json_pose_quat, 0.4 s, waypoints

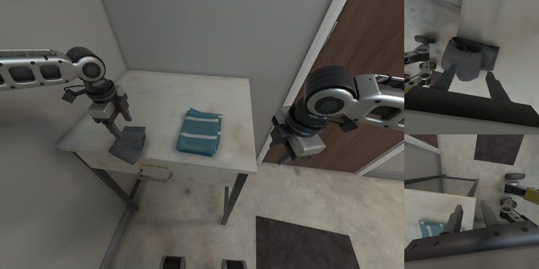R 374 -185 236, 13 -2 -99, -97 -22 -13, 40. L 469 278 213, 5 -1 -100, 100 -4 5, 66. Base. Head 3 49. Camera 118 4 588, 66 3 -75, 5 -100 0
{"right": {"position": [0.374, -0.185, 0.236], "rotation": [0.036, -0.778, 0.624, -0.057], "gripper": 0.040}, "left": {"position": [0.469, 0.278, 0.213], "rotation": [0.022, 0.722, 0.691, 0.015], "gripper": 0.066}, "base": [0.000, 0.000, 0.000], "head": [0.051, 0.850]}

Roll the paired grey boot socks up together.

{"right": {"position": [0.374, -0.185, 0.237], "rotation": [0.036, -0.781, 0.622, -0.055]}, "left": {"position": [0.418, 0.286, 0.201], "rotation": [0.193, 0.770, 0.591, 0.145]}}
